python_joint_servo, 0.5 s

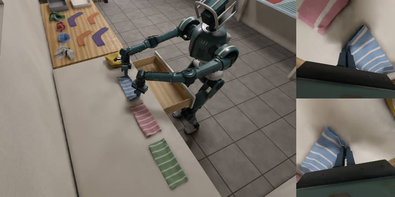R joints 66 18 -47 53 -126 95 -125, 625 -189 875, 8 12 -99, -53 -84 -14, 7. L joints 86 5 -97 44 96 -74 -110, 618 42 875, 8 -13 -99, 53 -84 15, 4. Torso joints 369. Base. Camera 949 853 1879, -29 -57 -77, -90 44 1
right.servo_j([1.152, 0.310, -0.812, 0.919, -2.191, 1.651, -2.183])
right.gripper.move(0.007)
left.servo_j([1.501, 0.095, -1.690, 0.770, 1.667, -1.297, -1.912])
left.gripper.move(0.004)
torso.move(0.369)
base.move(0.000, 0.000, 0.000)

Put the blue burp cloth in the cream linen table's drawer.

right.servo_j([1.159, 0.319, -0.802, 0.928, -2.175, 1.655, -2.186])
right.gripper.move(0.002)
left.servo_j([1.514, 0.132, -1.675, 0.828, 1.664, -1.285, -1.893])
left.gripper.move(0.003)
